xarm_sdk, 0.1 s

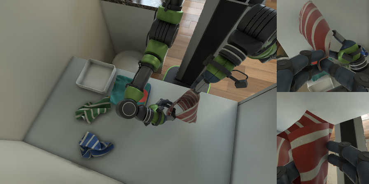R 491 -82 168, -67 41 -62, -47 -88 -7, 12, tips 0 -15 145, 12 14 146, -12 14 147. L 457 -35 359, 23 -18 -96, 93 -26 27, 0, tips 0 2 140, 12 -6 144, -12 -4 144. Base. Camera 709 -109 831, -32 -20 -93, -43 90 -5
right.set_servo_cartesian([490.9, -82.2, 168.1, -173.4, 51.6, -22.8])
right.set_gripper_position(78)
right.move_thumb(0.0, -15.1, 145.3)
right.move_index(11.5, 13.6, 146.3)
right.move_middle(-11.5, 13.7, 146.6)
left.set_servo_cartesian([456.8, -34.7, 358.8, 164.0, 5.9, 72.6])
left.set_gripper_position(0)
left.move_thumb(0.0, 2.1, 140.3)
left.move_index(11.5, -6.0, 144.4)
left.move_middle(-11.5, -4.1, 144.4)
base.move(0.0, 0.0, 0.0)

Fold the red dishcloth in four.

right.set_servo_cartesian([502.0, -83.0, 162.2, -173.4, 51.4, -22.9])
right.set_gripper_position(84)
right.move_thumb(0.0, -15.2, 145.2)
right.move_index(11.5, 14.3, 146.1)
right.move_middle(-11.5, 13.8, 146.7)
left.set_servo_cartesian([456.9, -34.6, 358.8, 164.0, 5.9, 72.6])
left.move_thumb(0.0, -15.5, 129.4)
left.move_index(11.5, 11.1, 135.3)
left.move_middle(-11.5, 12.6, 135.7)
base.move(0.2, 0.0, 0.0)
